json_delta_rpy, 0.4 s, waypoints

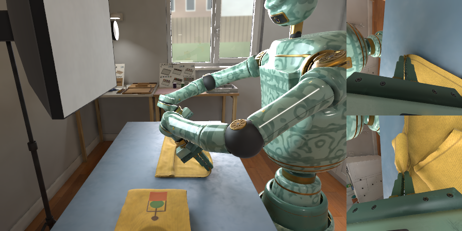R 429 -201 46, -67 0 -74, 70 33 -63, 4. L 398 127 42, -63 0 -78, 78 1 -63, 4. Base. Camera 491 846 461, 4 -95 -30, -100 -4 -2

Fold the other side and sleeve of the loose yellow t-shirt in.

{"right": {"position": {"x": 11.3, "y": 1.1, "z": 3.2}, "rotation": {"roll": 1.5, "pitch": -0.5, "yaw": 2.0}, "grip": 0.00}, "left": {"position": {"x": 8.9, "y": 0.0, "z": 0.4}, "rotation": {"roll": -0.4, "pitch": 1.9, "yaw": 0.2}, "grip": 0.06}, "base": {"forward": 0.1, "left": 0.1, "turn_left": 0.0}}
